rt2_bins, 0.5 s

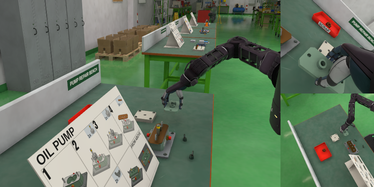R 476 -219 932, 1 7 -100, 100 -3 0, 52, tips 13 5 105, 17 70 105, 3 70 105, -11 70 102, -23 67 92. Base. Camera 353 841 1375, 23 -91 -34, -97 -25 1

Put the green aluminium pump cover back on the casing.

0 136 202 158 128 128 130 137 128 128 128 128 128 128 128 128 128 128 128 128 128 128 128 128 128 128
